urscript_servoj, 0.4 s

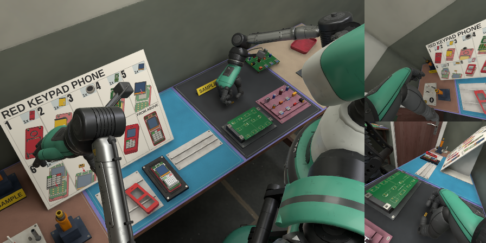R joints 32 73 -55 73 126 -73 -79, 344 -407 10, -35 15 -92, 41 91 -1, 15, tips 17 26 106, 17 68 108, 6 43 74, -10 40 66, -21 39 59. L joints 73 54 -46 110 60 -93 43, 520 224 349, 0 0 -100, -100 0 0, 96, tips 15 12 123, 21 -106 124, 4 -106 125, -13 -107 122, -28 -104 102. Torso joints 311. Base. Camera 164 511 956, 25 -60 -76, -91 -41 2
servoj([0.5564, 1.2711, -0.9526, 1.2771, 2.1956, -1.2756, -1.3716]) # right
rq_move(215) # right
set_thumb([0.017, 0.026, 0.106]) # right
set_index([0.017, 0.068, 0.108]) # right
set_middle([0.006, 0.043, 0.074]) # right
set_ring([-0.010, 0.040, 0.066]) # right
set_little([-0.021, 0.039, 0.059]) # right
servoj([1.2778, 0.9397, -0.8036, 1.9245, 1.0424, -1.6307, 0.7484]) # left
rq_move(0) # left
set_thumb([0.015, 0.012, 0.123]) # left
set_index([0.021, -0.106, 0.124]) # left
set_middle([0.004, -0.106, 0.125]) # left
set_ring([-0.013, -0.107, 0.122]) # left
set_little([-0.028, -0.104, 0.102]) # left
set_torso([0.311])
set_base([0.000, 0.000, 0.0000])

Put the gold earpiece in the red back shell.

servoj([0.4978, 1.2962, -0.9422, 1.2994, 2.2600, -1.1551, -1.3105]) # right
rq_move(228) # right
set_thumb([0.017, 0.029, 0.107]) # right
set_index([0.017, 0.062, 0.108]) # right
set_middle([0.006, 0.043, 0.075]) # right
set_ring([-0.010, 0.040, 0.067]) # right
